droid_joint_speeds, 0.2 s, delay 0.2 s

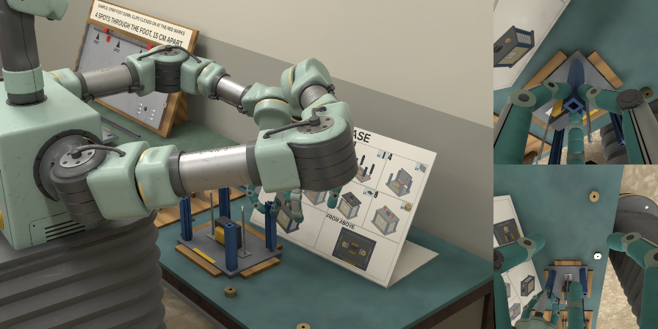R joints 106 47 -97 111 -114 110 52, 457 -228 246, 1 1 -100, -91 41 0, 78, tips 0 -47 147, 41 23 147, -40 23 147. L joints 92 7 -101 79 -117 99 -57, 523 -7 124, -1 5 -100, -14 -99 -5, 12, tips 0 11 144, 12 -7 145, -14 -8 145. Torso joints 378. Base. Camera -308 -1259 909, 48 78 -41, 84 -53 -3

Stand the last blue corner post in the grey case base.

[0.00, 0.00, 0.00, 0.00, 0.00, 0.00, 0.00, 0.45, 0.000, 0.000, 0.000, 0.000, 0.000, 0.000, 0.000, 0.000, 0.000, -0.04, 0.00, -0.01, 0.00, -0.02, -0.04, 0.02, 0.84, 0.000, 0.000, 0.000, 0.000, 0.000, 0.000, 0.000, 0.000, 0.000, 0.000, 0.000, 0.000, 0.00]
